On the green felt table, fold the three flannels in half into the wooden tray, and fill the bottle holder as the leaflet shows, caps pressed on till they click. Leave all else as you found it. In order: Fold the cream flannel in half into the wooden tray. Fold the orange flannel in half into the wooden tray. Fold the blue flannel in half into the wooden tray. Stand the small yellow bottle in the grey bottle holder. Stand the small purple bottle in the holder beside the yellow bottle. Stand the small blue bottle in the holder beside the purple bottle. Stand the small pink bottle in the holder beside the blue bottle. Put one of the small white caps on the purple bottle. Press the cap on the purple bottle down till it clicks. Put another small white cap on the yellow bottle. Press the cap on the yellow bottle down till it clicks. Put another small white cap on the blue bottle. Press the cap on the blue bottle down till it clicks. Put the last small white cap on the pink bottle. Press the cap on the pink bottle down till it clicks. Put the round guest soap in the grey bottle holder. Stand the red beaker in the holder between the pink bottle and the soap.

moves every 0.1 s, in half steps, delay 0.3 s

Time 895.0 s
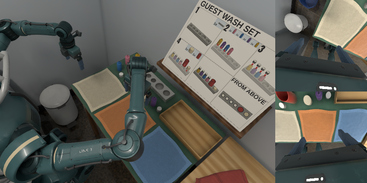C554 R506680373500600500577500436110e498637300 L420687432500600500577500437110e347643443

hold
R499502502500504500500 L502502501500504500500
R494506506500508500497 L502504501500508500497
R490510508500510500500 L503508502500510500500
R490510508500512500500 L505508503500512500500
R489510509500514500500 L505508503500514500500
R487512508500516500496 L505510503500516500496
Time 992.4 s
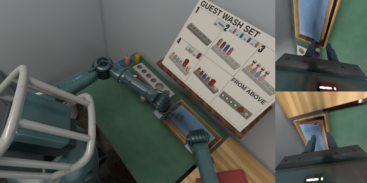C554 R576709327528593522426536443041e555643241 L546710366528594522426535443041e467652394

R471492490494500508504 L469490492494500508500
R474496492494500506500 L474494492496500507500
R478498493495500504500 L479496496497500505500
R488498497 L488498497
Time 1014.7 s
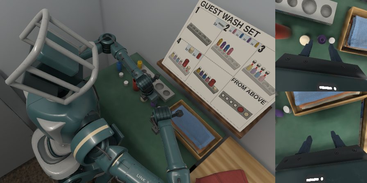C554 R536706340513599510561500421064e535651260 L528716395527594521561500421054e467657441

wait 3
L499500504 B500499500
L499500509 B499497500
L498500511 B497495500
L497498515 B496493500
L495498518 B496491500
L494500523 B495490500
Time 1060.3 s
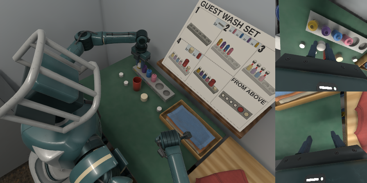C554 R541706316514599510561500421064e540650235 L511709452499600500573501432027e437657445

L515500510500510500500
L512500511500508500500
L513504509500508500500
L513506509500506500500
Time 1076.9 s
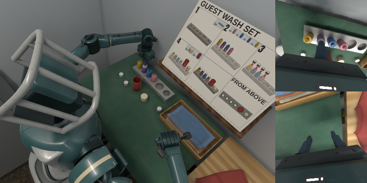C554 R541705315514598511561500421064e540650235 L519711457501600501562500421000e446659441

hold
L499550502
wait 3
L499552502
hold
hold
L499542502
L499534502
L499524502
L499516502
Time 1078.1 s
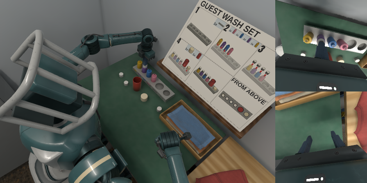C554 R541705315514598511561500421064e540650235 L519711457501600501562500421000e446659441

L500508500
L500500500500500500510
L500492500
L500486500500500500518
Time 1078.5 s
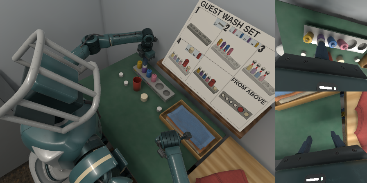C554 R541706316514599510561500421064e540650235 L519711457500600500561500421000e446659441

L500482500
L500486500
hold
hold
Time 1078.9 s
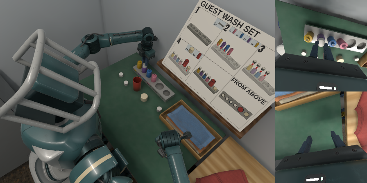C554 R541705316514599510561500421064e540650235 L519709457500600500562500421020e446658441

L500500500
hold
L498500499500500500503
L491502499
L483502501500500500504
L478500500
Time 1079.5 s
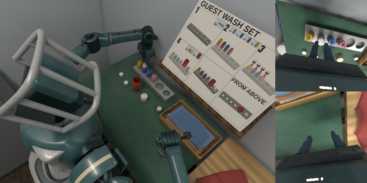C554 R541706316514599510561500421064e540650235 L519707457500600500561500421020e446657441

L475500498500500500505
L471502497
L468502498498502499506
L465500498
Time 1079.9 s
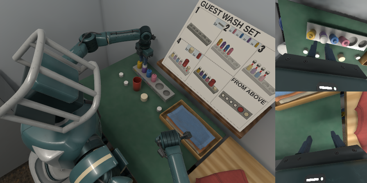C554 R541706316514599510561500421064e540650235 L515707457500600500561500421031e443658443

L462500496500500500506
L457502496
L453502495e452498514
L447506493e448498513
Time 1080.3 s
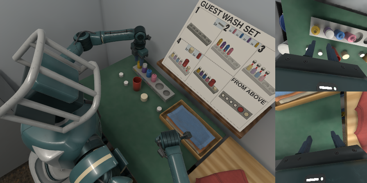C554 R541706316513599510561500421064e540650235 L508707457501600500561499421042e435659446

L445510492e442500512
L443518491
L443524491
L450528493
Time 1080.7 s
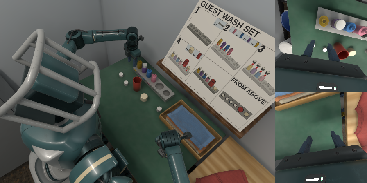C554 R541706316514599510561500421064e540650235 L497708455501600500561500421044e424659449

L456530495500500500503
L467530495
L479530496
L488528497
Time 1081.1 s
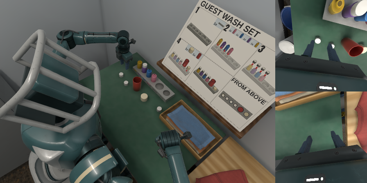C554 R541706316514599510561500421064e540650235 L486713453501600500561499421044e412661450

L491526499
L496526499
L498526499
L500524500
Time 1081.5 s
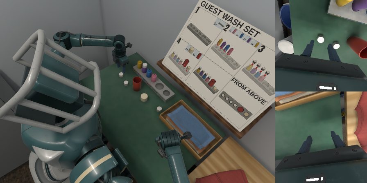C554 R541706316514599510561500421064e540650235 L481720453501600500561500421047e406663450

L500520500
L498512499
L500504500
hold
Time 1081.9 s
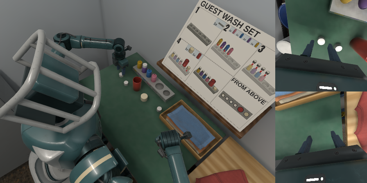C554 R541706316514599510561500421064e540650235 L481726452500600500561500421047e406665450

hold
L500506500
L500512500500500500497
L500516500
L500518500
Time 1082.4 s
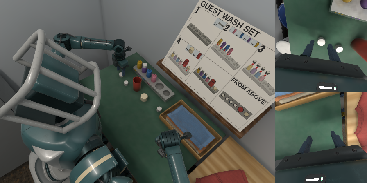C554 R541706316514599510561500421064e540650235 L481726452501600500561500421047e406666450

L500520500
L500520500
L502518501
L500514500499500502497
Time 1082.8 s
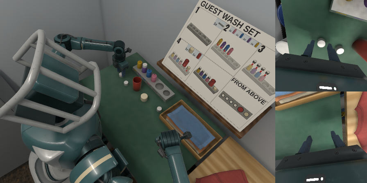C554 R541706316514599510561500421064e540650235 L481730452500600500561500421044e406667450

L500508500
hold
hold
hold
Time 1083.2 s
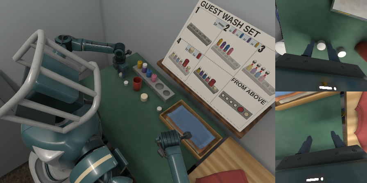C554 R541706316514599510561500421064e540650235 L481733452500600499561500421041e407668450

hold
L500500500500500500460
hold
hold
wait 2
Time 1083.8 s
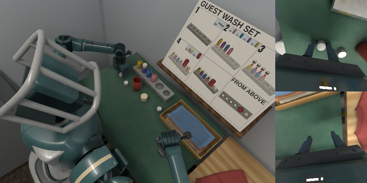C554 R541706316514599510561500421064e540650235 L481733452500600499561500421031e407668450

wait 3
L500488500
L500474500503500499500
L502466501
L503464502
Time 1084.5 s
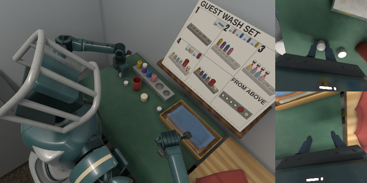C554 R541706316514599510561500421064e540650235 L481733452500600499561500421027e407668450

L505458503e503478502
L511452505
L524444511
L537444517
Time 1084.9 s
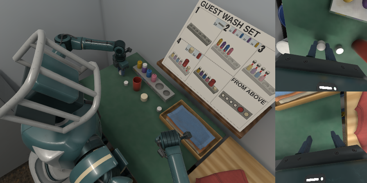C554 R541706316514599510561500421064e540650235 L481726453500600501561500421027e407665450

L547450519
L554462524
L559476527
L561484528
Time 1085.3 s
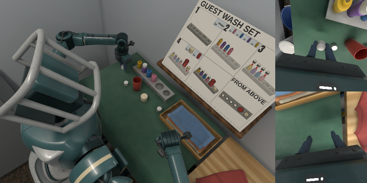C554 R541706316514599510561500421064e540650235 L486715455500600500561500421027e411662450

L557490526
L551494524
L543502522
L537506517
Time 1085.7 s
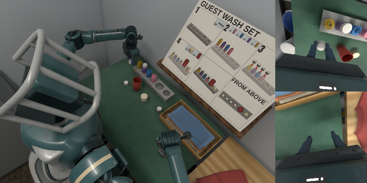C554 R541706316514599510561500421064e540650235 L498709461500600500561500421027e425660449

L529508514
L523510513
L513508506
hold
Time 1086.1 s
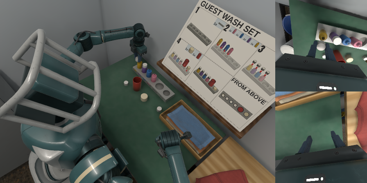C554 R541706316514599510561500421064e540650235 L509709466500600500561500421027e438659445

hold
L499500502
L502502501
L502504501
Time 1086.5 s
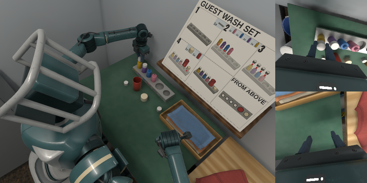C554 R541706316514599510561500421064e540650235 L511711467500600501561501421027e440659444

L500506500
L500506500
L500508500
L500508500
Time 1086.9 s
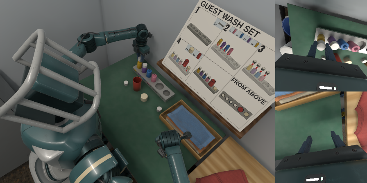C554 R541706316514599510561500421064e540650235 L511711467500600501561501421027e440660444

L500508500
L500510500e497494501
L500510500e497496501
L500508500
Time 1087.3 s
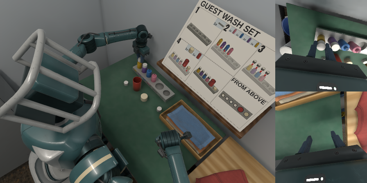C554 R541706316514599510561500421064e540650235 L511713467500600501561501421027e440660444

L500510500
L500508500
L500500500
hold
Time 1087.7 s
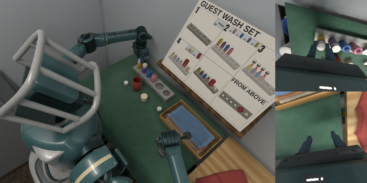C554 R541706316513599510561500421064e540650235 L511715467500600501561501421027e440660444

hold
hold
hold
hold
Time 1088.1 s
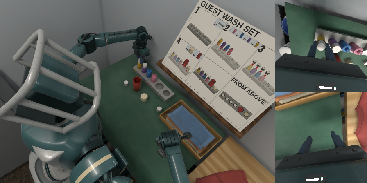C554 R541706316514599510561500421064e540650235 L511715467500600501561501421027e440660444

L501500498498500499500
L501500498498500499510
L500500500500500500508
hold
L500494500
L500486500498500499500
L500482500
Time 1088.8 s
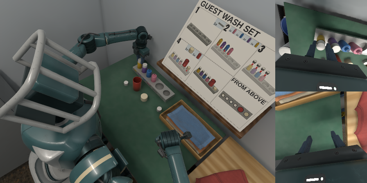C554 R541706316514599510561500421064e540650235 L511715467500600500561500421035e440660444

L499482502
L500482500
L500484500
L500490500
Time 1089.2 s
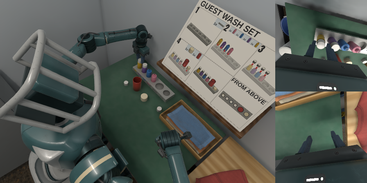C554 R541706316514599510561500421064e540650235 L511712467501600500561499421035e440659444

hold
hold
L500502500502500501489
L500502500502500501477
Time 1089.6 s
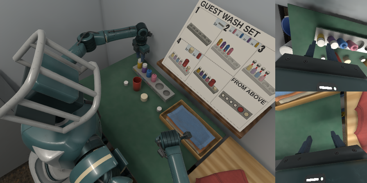C554 R541706316514599510561500421064e540650235 L511709467501600500561499421035e440658444

hold
L500500500500500500479
hold
L500502500
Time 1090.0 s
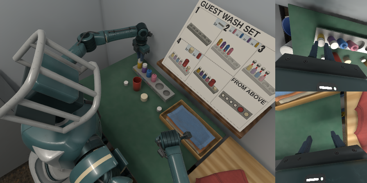C554 R541706316514599510561500421064e540650235 L511709467500600500561500421017e440658444

L500504500
L500506500
L500506500
L500506500
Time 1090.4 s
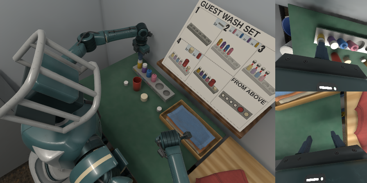C554 R541706316514599510561500421064e540650235 L511710467500600500561500421000e440658444

hold
hold
L500506500
L500510500
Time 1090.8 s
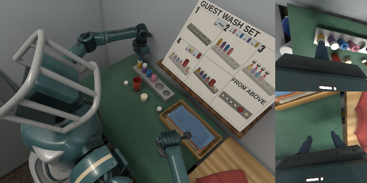C554 R541706316514599510561500421064e540650235 L511711467500600500561500421000e440659444

L500516500
L499522502499500502500
L499528502
L499534502
L499538502
L499542502
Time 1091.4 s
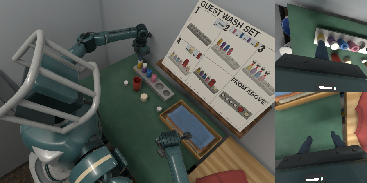C554 R541706316514598511561500421064e540650235 L511711467501600500561500421000e440659444

L499546502
L499548502
hold
L497550501
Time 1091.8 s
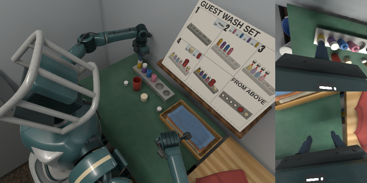C554 R541706315514598511561500421064e540650235 L511711467501600501561500421000e440660444

hold
hold
L499552502
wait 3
L497540501
L497528501
L499516502
L497504501499500502510
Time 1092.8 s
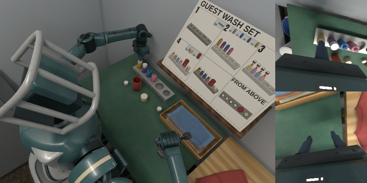C554 R541705315514598511561500421064e540650235 L511711467501600501561500421000e440660444

L495488497499500502509
L489472491500504500516
L476472475500512500500
L463486461499520502510
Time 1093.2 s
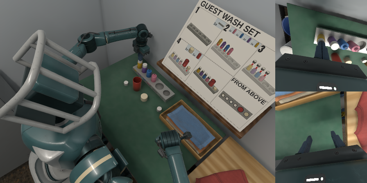C554 R541706316514599510561500421064e540651235 L511711467499600500561501421006e440659444

L459498456499524502500
L462504456497526501508
L465510455498528499500e461500512
L468516455500530500508
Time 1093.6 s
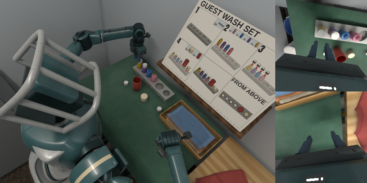C554 R541705316514599510561500421064e540650235 L504706459499600500550501413024e431659447

L467518452500530500500
L468522450499528502504
L468530447499526502500
L469538446500524500500
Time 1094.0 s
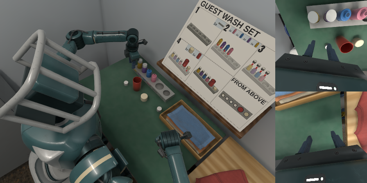C554 R541706316513599510561500421064e540650235 L497709449499600500530500404040e423660449

L474544452498518499500
L483546465497512501500
L490548479499506502500
L495546489500502500503
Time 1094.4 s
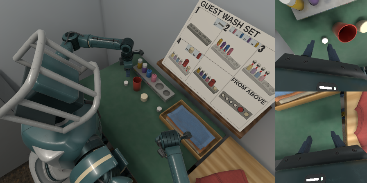C554 R541706316514599510561500421064e540650235 L491715439499600500514500401044e418662450

L498528496
L501510498
hold
hold
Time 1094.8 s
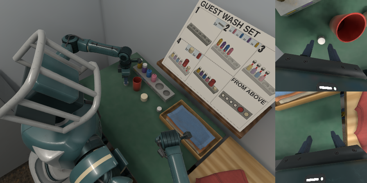C554 R541706316514599510561500421064e540650235 L489725435499600499510499400047e416667450

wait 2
L500506500500500500497
L502512501
L502518501
L502520501501500498500
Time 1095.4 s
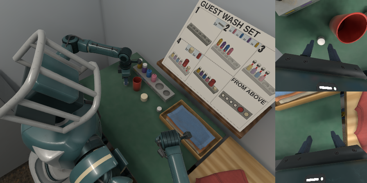C554 R541706316514599510561500421064e540650235 L489726435499600499510499400047e416667449

L500522500
L500522500500500500497
L502518501
L503514499501500498500
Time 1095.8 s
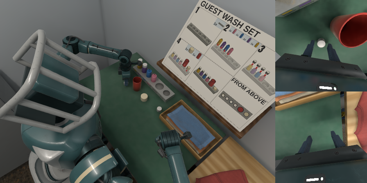C554 R541706316514599510561500421064e540650235 L489729435500600500510500400044e416669449

L501508498
hold
hold
L500500500500500500460
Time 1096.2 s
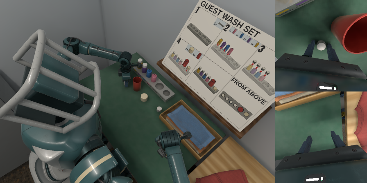C554 R541706316514599510561500421064e540650235 L490733435500600500510500400041e417670449

hold
hold
hold
hold
hold
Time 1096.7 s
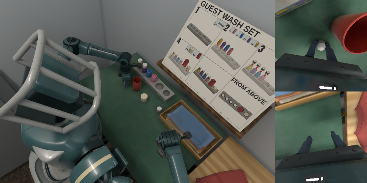C554 R541706316514599510561500421064e540650235 L490733435500600500510500400028e416670449

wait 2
L500488500
L500476500e501484503
L502468501
L502464501
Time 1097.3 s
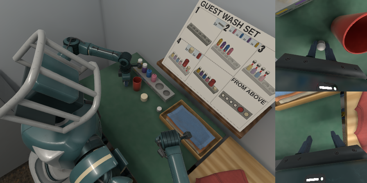C554 R541706316514599510561500421064e540650235 L490732435500600500510500400027e416670449

L502458501
L505452503
L516444508
L529438514
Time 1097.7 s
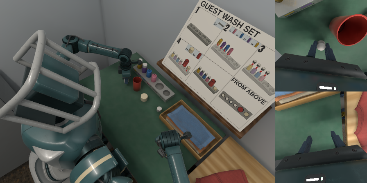C554 R541706316514599510561500421064e540651235 L490724435500600500510500400027e417666450

L538448518
L548462522
L559476523
L567486523500500500500
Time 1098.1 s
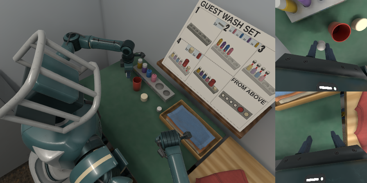C554 R541706316514599510561500421064e540651235 L496712438500600500510500400027e422662449

L569492522e564486480
L568496521
L560498518
L554500517
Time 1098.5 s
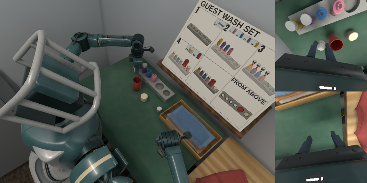C554 R541706316514599510561500421064e540651235 L508709442499600500510500400027e432661447

L544504513
L537508510
L529512510
L525512509
